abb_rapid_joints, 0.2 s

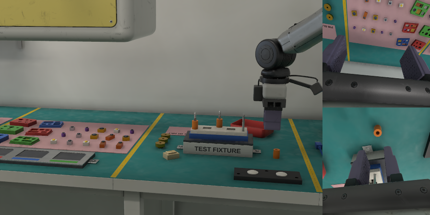R joints 81 64 -116 107 75 -59 -42, 431 -375 88, 0 0 -100, -100 0 0, 28. L joints 82 34 -82 116 85 -96 80, 448 106 295, 0 0 -100, 0 100 0, 94. Torso joints 401. Base. Camera -658 -294 369, 96 18 -22, 18 -98 0
T_ROB_R: MoveAbsJ [81.3,63.9,-116.3,106.8,74.7,-59.0,-41.8], vmax, fine, tool0;
T_ROB_R: g_MoveTo 27.6;
T_ROB_L: MoveAbsJ [81.5,34.5,-81.6,115.7,85.2,-96.2,80.5], vmax, fine, tool0;
T_ROB_L: g_MoveTo 94.0;
Set_torso [401.4];
Set_base [0.0,0.0,0.0];

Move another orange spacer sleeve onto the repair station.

T_ROB_R: MoveAbsJ [83.7,61.0,-114.0,109.4,76.3,-63.7,-37.6], vmax, fine, tool0;
